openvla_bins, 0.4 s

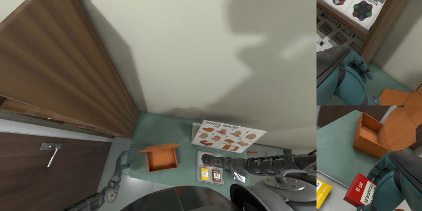R 370 414 783, -1 35 94, -98 -17 6, 50, tips 15 14 124, 21 79 125, 4 79 125, -12 79 122. L -182 348 726, 73 -26 64, 55 77 -31, 36, tips 15 -21 125, 21 -72 125, 4 -73 125, -13 -73 122. Base. Head -12 69. Camera 1810, 0 -36 -93

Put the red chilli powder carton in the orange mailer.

92 119 125 127 149 182 93 128 128 128 128 128 128 128 128 128 128 128 128 128 128 128 128 128 128 96 128 128 128 128 128 128 128 128 128 128 128 128 128 128 128 128 128
